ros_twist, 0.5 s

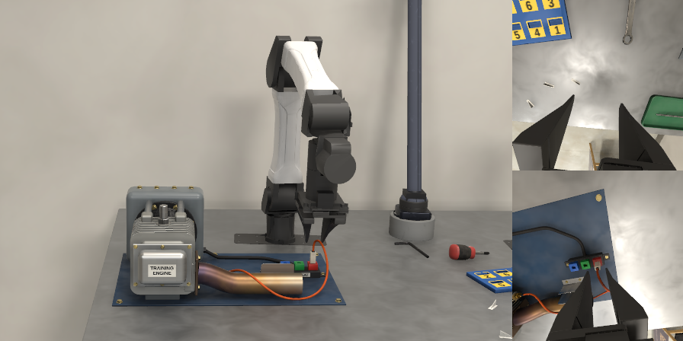R 281 -249 81, -3 -1 -100, -6 100 0, 27. L 399 293 110, -6 0 -100, 0 100 0, 75. Camera 1727 -402 547, -97 3 -23, 2 100 3

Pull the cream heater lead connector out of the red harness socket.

right_twist: {linear: {x: -0.001, y: 0.000, z: -0.064}, angular: {x: 0.00, y: -0.01, z: 0.00}}
right_gripper: {position: 0.027}
left_twist: {linear: {x: 0.000, y: 0.000, z: 0.000}, angular: {x: 0.00, y: 0.00, z: 0.00}}
left_gripper: {position: 0.075}
